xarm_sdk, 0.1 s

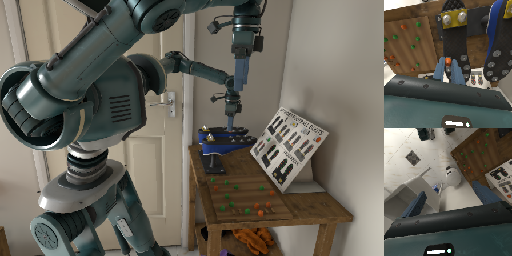R 413 52 488, 0 0 -100, 0 100 0, 110. L 338 502 214, 0 -1 -100, -3 100 -1, 16. Base. Camera 475 -613 583, -26 91 -32, 96 28 2
right.set_servo_cartesian([413.0, 52.3, 487.6, 180.0, 0.0, -180.0])
right.set_gripper_position(850)
left.set_servo_cartesian([338.0, 502.3, 213.5, -179.5, 0.2, -178.5])
left.set_gripper_position(126)
base.move(0.0, 0.0, 0.0)

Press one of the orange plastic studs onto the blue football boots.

right.set_servo_cartesian([413.1, 52.5, 487.0, 180.0, 0.0, -180.0])
left.set_servo_cartesian([342.2, 557.1, 216.5, -179.8, 0.6, -173.0])
left.set_gripper_position(1)
base.move(0.1, -0.1, 0.0)
